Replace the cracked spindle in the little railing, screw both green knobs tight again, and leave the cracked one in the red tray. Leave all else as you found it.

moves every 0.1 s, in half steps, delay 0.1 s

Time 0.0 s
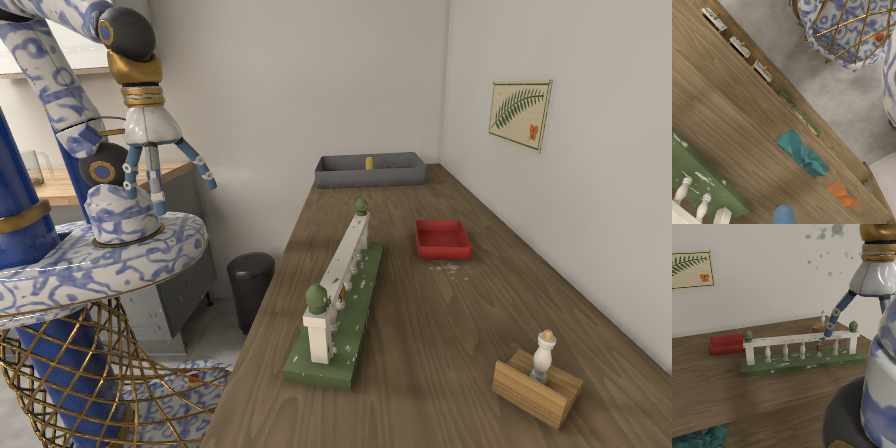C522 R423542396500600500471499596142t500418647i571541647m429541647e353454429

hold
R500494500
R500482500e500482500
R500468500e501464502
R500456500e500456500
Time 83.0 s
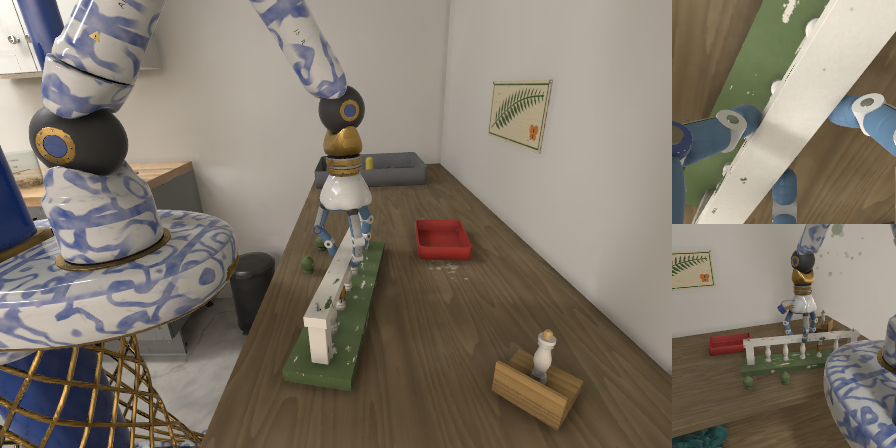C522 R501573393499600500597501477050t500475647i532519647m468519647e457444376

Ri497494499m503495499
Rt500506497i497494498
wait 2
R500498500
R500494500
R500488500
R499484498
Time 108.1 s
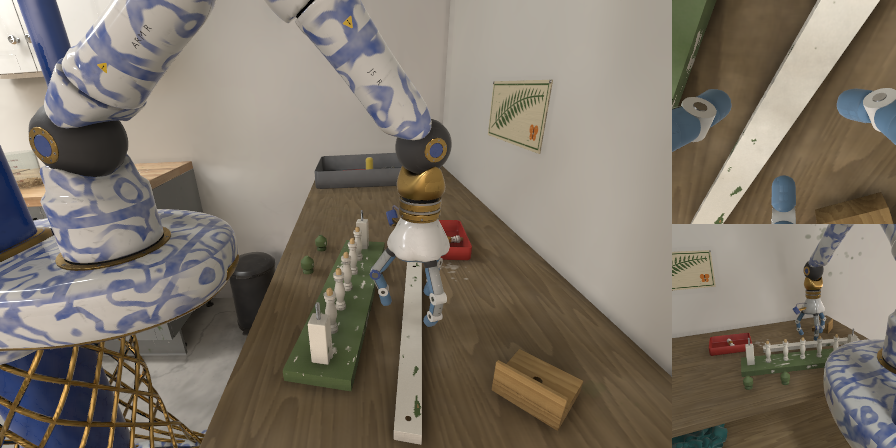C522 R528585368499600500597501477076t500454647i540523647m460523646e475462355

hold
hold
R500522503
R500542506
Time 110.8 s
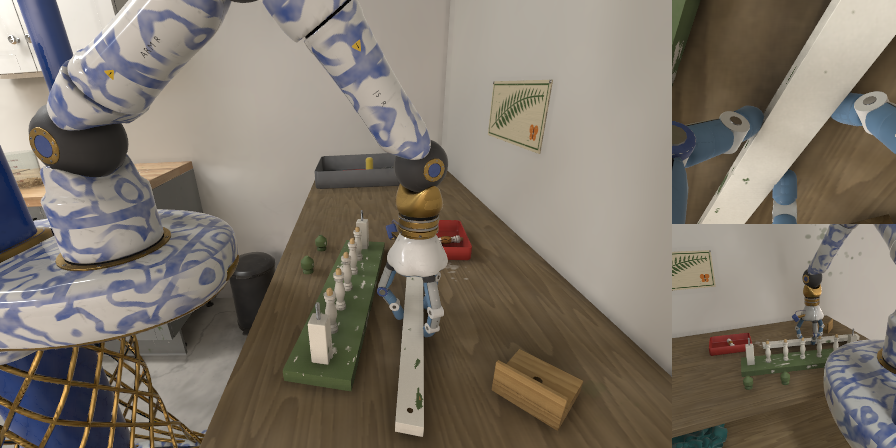C522 R529588368499600499597501477053t500477647i535520647m466520648e476464356

R491408508
R480398517
R455408539
R430430560502500499500
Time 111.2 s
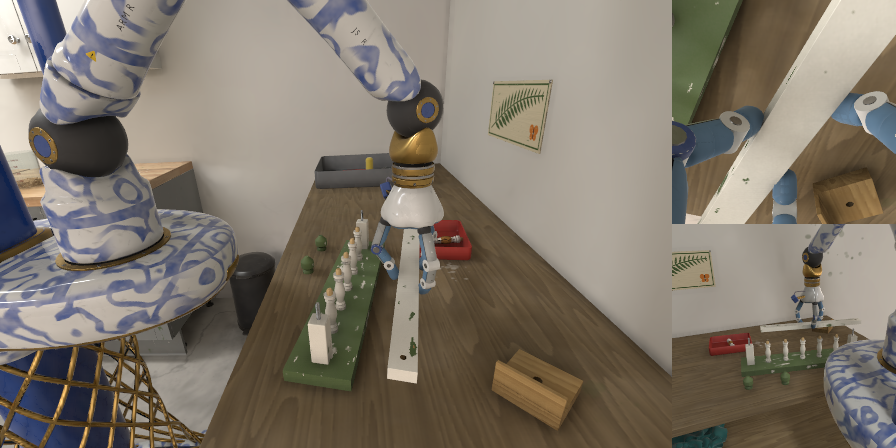C522 R523568373499600499597500477053t500477647i535520647m466520648e465451358

R417462572
R417486572501500502500
R427498563
R441502551
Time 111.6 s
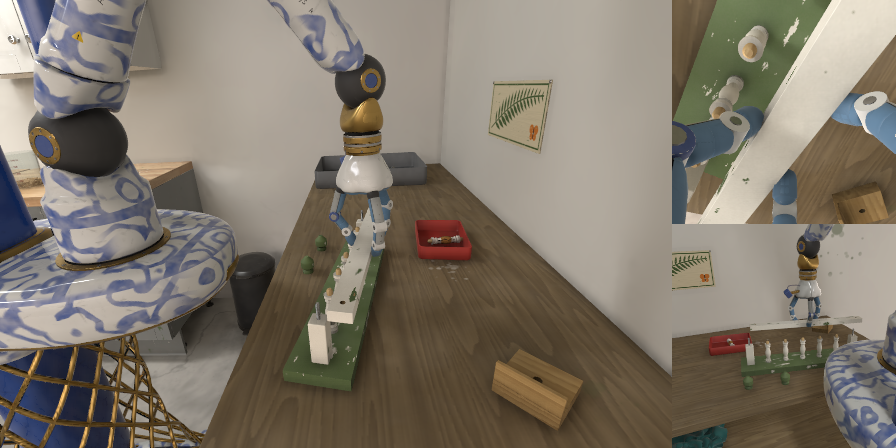C522 R506563387500600500597499477053t500477647i535520647m466520648e454441366

R456502538
R470500526
R485502513
hold
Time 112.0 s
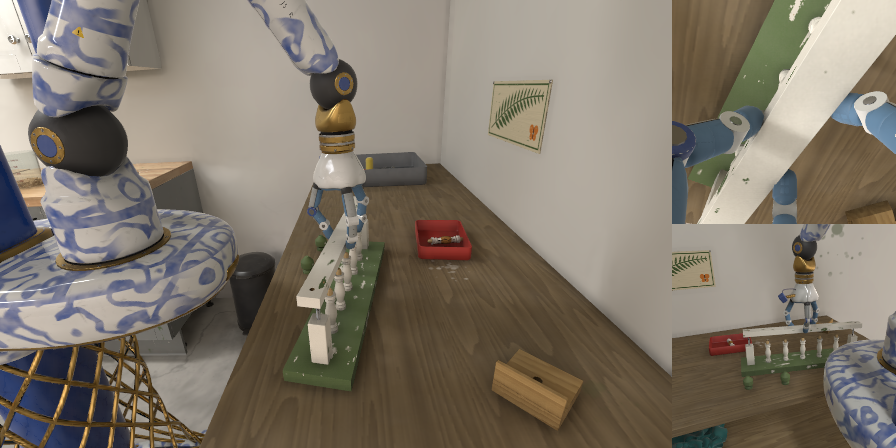C522 R499563393500600500597500477053t500477647i535520647m466520648e451440369

hold
R500500500
hold
hold
R506500498498500501500
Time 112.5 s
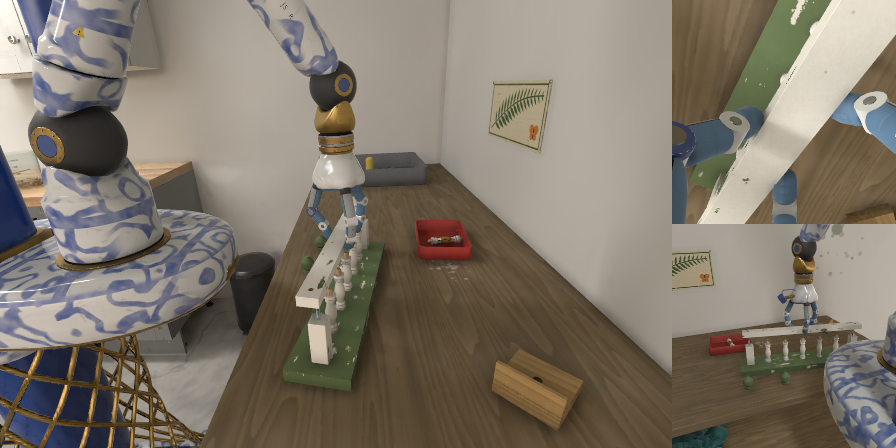C522 R499564393500600500597500477053t500477647i535520647m466520648e451440369

R510500496496500501500
R509502498
R506504500
R503506500
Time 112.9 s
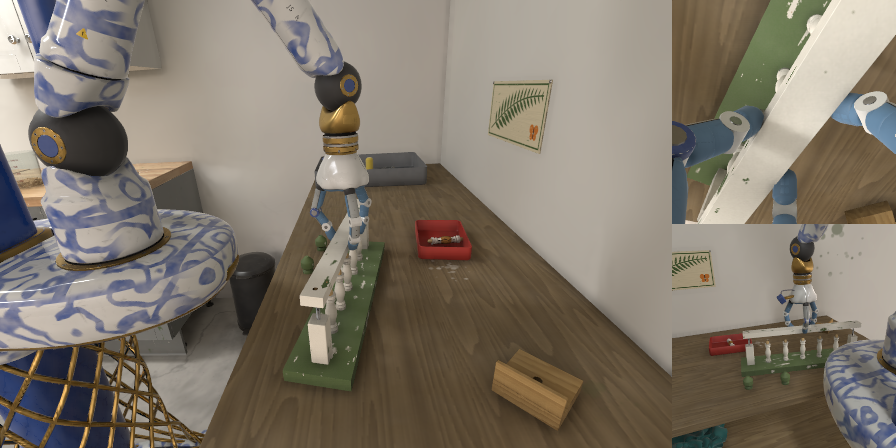C522 R501564393499600498597501477053t500477647i535520647m466520648e453441370

R500506500
R500506500
R500508500
R500508500
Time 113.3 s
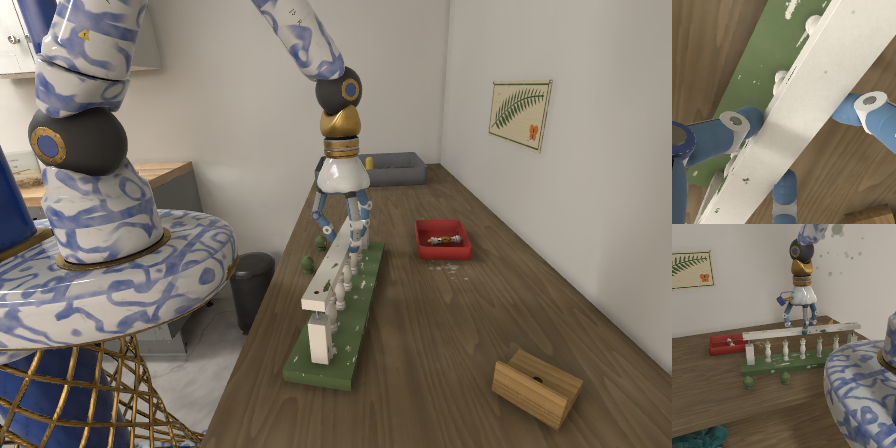C522 R501566393499600498597500477053t500477647i535520647m466520648e454442370

R500508500
hold
hold
hold
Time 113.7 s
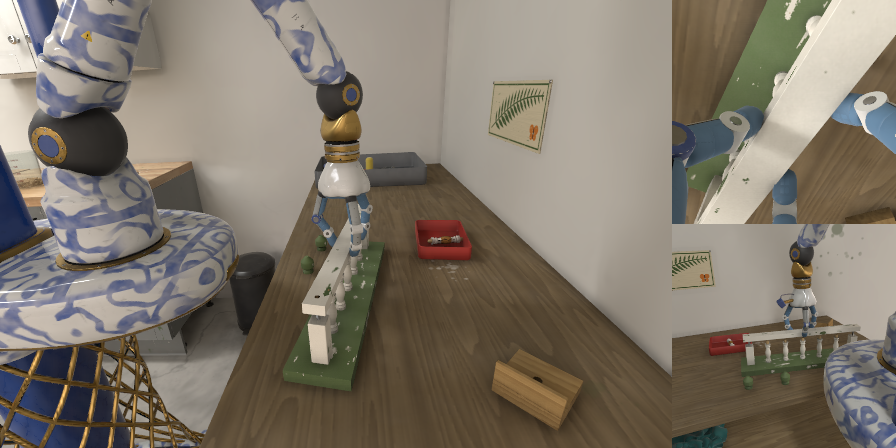C522 R501567393499600498597500477053t500477647i535520647m466520648e455442370

R500504500
R500510500
R499514498
R499514498e510508494
R500512500
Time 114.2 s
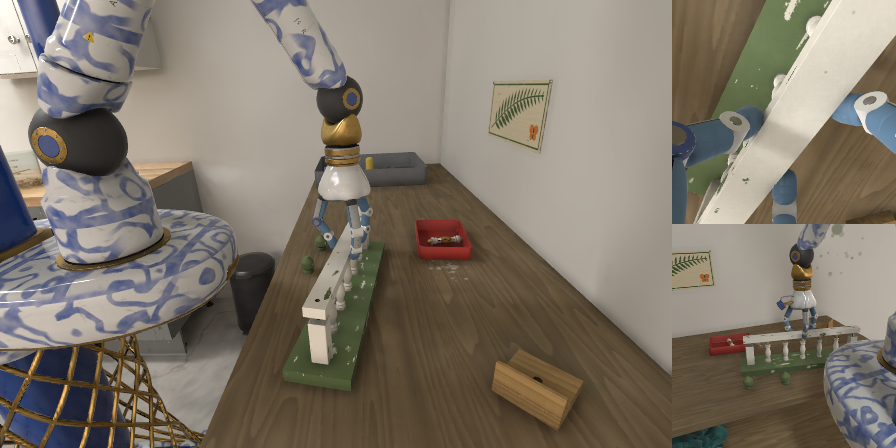C522 R501570393499600498597500477053t500477647i535520647m466520648e457444370

R500510500
R500510500
R500510500
hold
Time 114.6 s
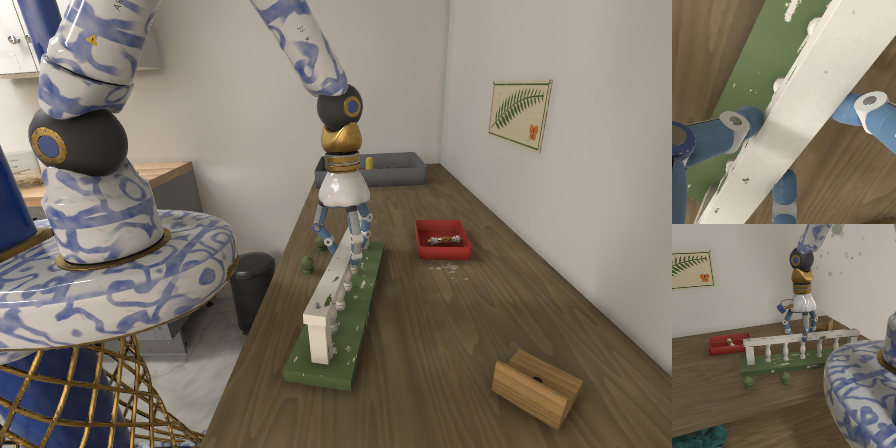C522 R501572393499600498597500477053t500477647i535520647m466520648e459445370

hold
Rt500488500i506504500m494503500
Rt500479499i510506500m490506500
Rt500481497i514508499m486508499
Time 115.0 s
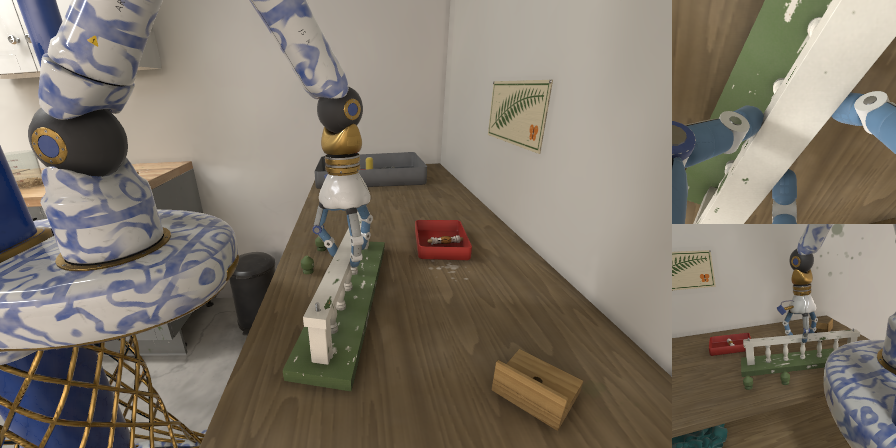C522 R501572393499600498597500477059t500472647i537521647m464521648e459445370

Rt500486499i505503500m493504500
Rt500499500i498499499m500500499
Rt500504502m504497500
Rt500506501i495497499m504497499
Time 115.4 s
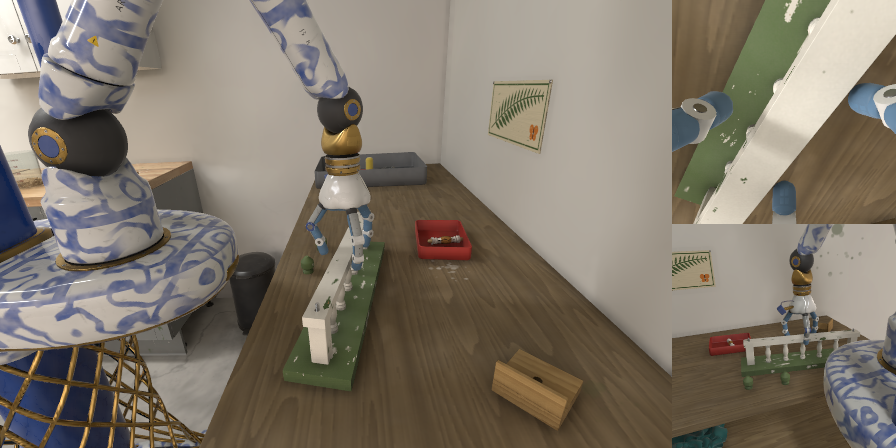C522 R501572393499600498597500477081t500457646i544525647m456526647e459445370

Ri498499500
Rt500502500
hold
Rt500501500
hold
R498496501t500503500i498499500m502499500
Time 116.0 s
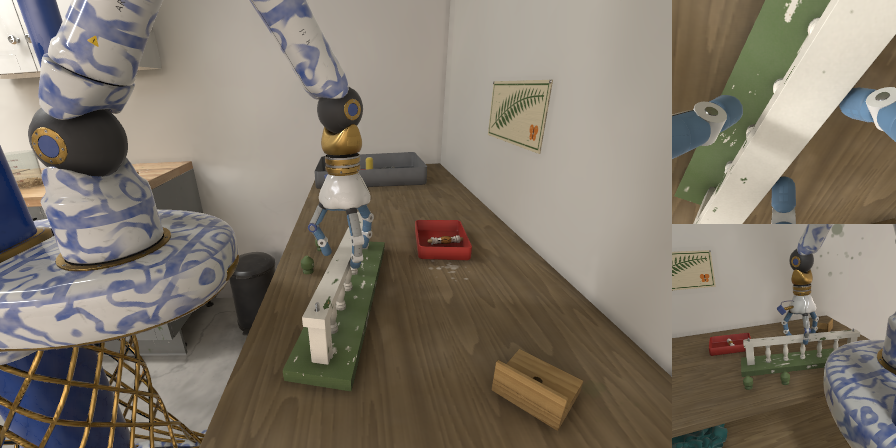C522 R501572393499600498597500477072t500462647i541524647m459523646e459445370

R498476501500494500500t500505500i493496500m507496500
R497452508500482500500t500505500i490494500m510494500
R488448542500454500500t500505500i490494500m510494500
R477458581501428502500t500504500i490494500m510494500
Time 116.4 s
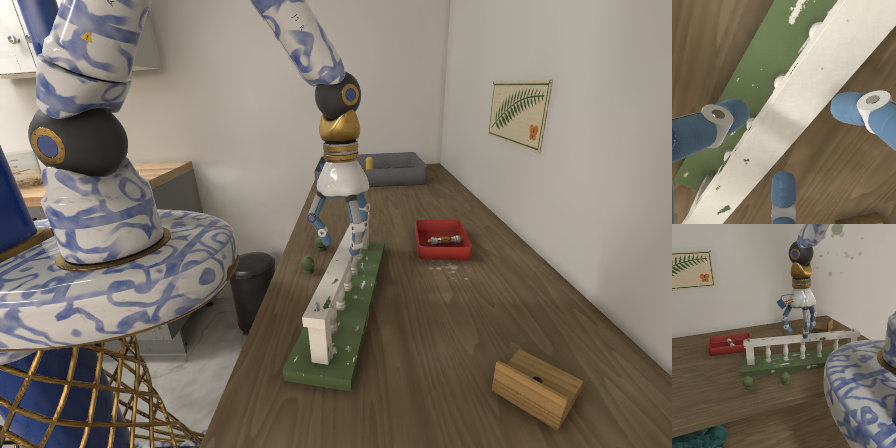C522 R500564397500600498600500495056t500468647i533519647m467519647e453441370

R470476606500418503500t500506499i494497499m506497499
R466490614500416503500t500519494i480488492m520489492
R466498617501414502500t500500501i497499500m502499500
R465502618501414502500t500506498i489494497m511494497
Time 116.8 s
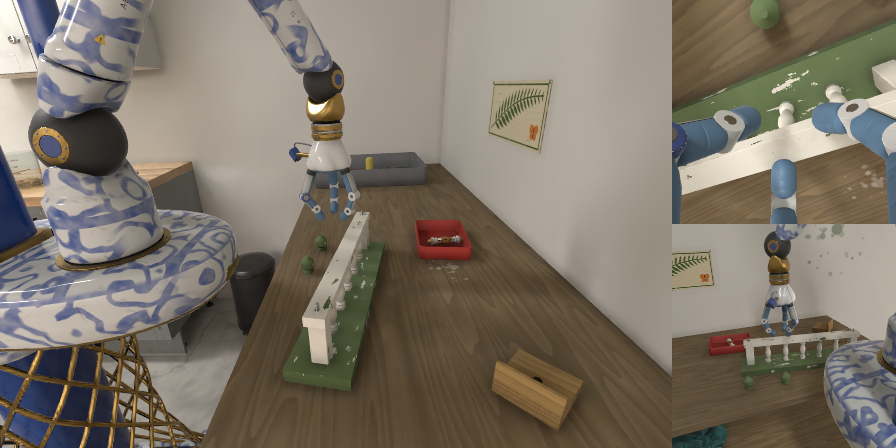C522 R493561420500600498583502556025t500481644i519511643m482511643e455442377

R466508617501416502500t500490503i507504504m493504504e540532537
R468520610503416503500
R474550586504416502500
R482578558504416502500
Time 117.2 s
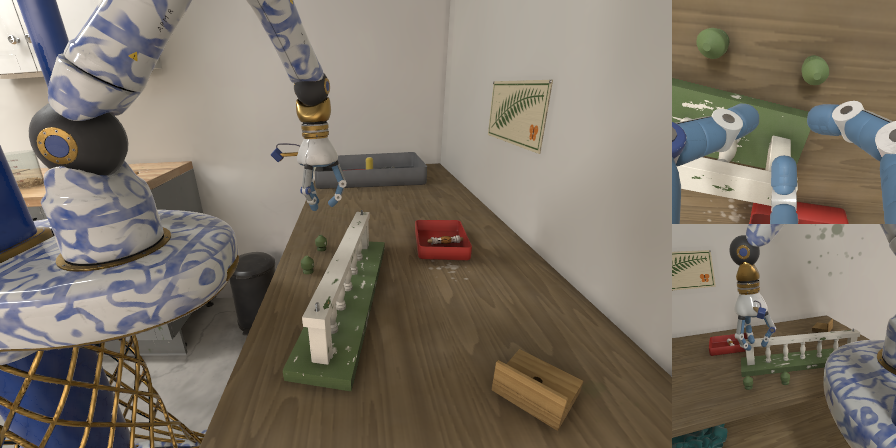C522 R486567443500600498532502595040t500471646i524514647m476514646e465451386

R491580529503416500500
R498564507503422500500
R499536498503450500500
hold
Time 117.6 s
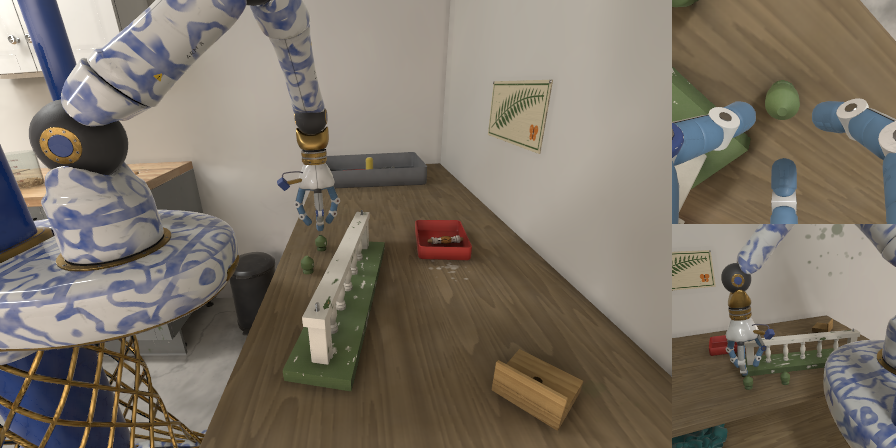C522 R484580447499600500479500598042t500471647i525515647m475514647e474462389

hold
hold
hold
R502524499
R503548497
